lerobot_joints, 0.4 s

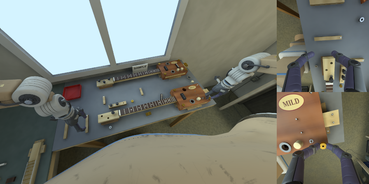R joints 92 79 -127 83 -56 4 -161, 266 -588 72, -1 0 -100, -23 -97 0, 13, tips 0 -14 146, 0 15 146. L joints 88 37 -114 120 -68 -13 -9, 296 249 102, 0 0 -100, 100 0 0, 47, tips 0 32 146, 0 -32 146. Torso joints 650. Base. Head -14 57. Camera 83 -19 646, 52 -13 -84, -25 -97 0
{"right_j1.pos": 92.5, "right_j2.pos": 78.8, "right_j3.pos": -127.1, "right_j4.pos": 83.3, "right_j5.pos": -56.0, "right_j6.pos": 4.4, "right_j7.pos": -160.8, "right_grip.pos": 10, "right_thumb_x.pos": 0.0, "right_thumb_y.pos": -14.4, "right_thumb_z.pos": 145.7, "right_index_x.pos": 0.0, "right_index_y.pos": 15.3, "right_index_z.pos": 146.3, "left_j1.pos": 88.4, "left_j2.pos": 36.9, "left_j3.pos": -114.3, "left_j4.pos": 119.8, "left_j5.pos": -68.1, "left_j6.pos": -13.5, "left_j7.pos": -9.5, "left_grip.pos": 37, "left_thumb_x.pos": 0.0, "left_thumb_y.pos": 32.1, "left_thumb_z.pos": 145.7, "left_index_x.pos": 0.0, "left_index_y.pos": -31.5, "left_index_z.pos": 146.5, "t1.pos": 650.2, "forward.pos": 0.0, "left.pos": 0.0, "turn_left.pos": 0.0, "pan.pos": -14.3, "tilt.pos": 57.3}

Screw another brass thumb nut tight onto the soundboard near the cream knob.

{"right_j1.pos": 91.5, "right_j2.pos": 78.4, "right_j3.pos": -127.3, "right_j4.pos": 82.9, "right_j5.pos": -54.7, "right_j6.pos": 4.5, "right_j7.pos": -160.5, "right_grip.pos": 0, "right_thumb_x.pos": 0.0, "right_thumb_y.pos": -3.8, "right_thumb_z.pos": 141.7, "right_index_x.pos": 0.0, "right_index_y.pos": -0.7, "right_index_z.pos": 140.1, "left_j1.pos": 88.4, "left_j2.pos": 36.9, "left_j3.pos": -114.3, "left_j4.pos": 119.7, "left_j5.pos": -68.1, "left_j6.pos": -13.5, "left_j7.pos": -9.5, "left_grip.pos": 38, "left_thumb_x.pos": 0.0, "left_thumb_y.pos": 32.5, "left_thumb_z.pos": 145.4, "left_index_x.pos": 0.0, "left_index_y.pos": -32.3, "left_index_z.pos": 146.4, "t1.pos": 650.2, "forward.pos": 0.1, "left.pos": 0.0, "turn_left.pos": 0.0, "pan.pos": -14.3, "tilt.pos": 57.3}
